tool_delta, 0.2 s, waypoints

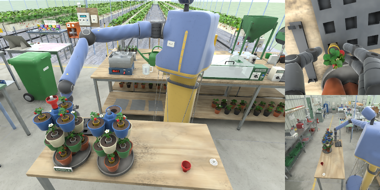R -503 834 831, 0 100 0, 97 0 -25, 52, tips 0 -38 177, 15 37 178, -15 37 178. Base. Camera 895, 0 54 84, 100 -1 0

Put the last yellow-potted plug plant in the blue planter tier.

R499500504500501500499t500500500i500500500m500500500 B500500500
